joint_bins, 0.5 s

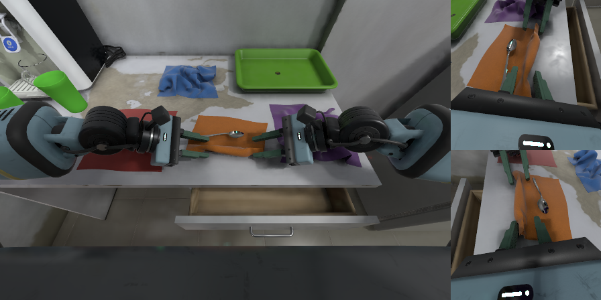R joints 112 59 -90 125 -83 30 -45, 468 -86 144, 17 81 -56, 95 0 30, 34. L joints 114 54 -91 125 -95 29 -32, 468 56 144, 19 -81 -56, -95 -1 -30, 33. Torso joints 238. Base. Head 0 57. Camera 234 0 495, 54 0 -84, 0 -100 0

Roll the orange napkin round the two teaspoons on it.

131 127 134 123 151 142 125 79 132 127 134 121 162 140 114 78 128 128 128 128 128 128
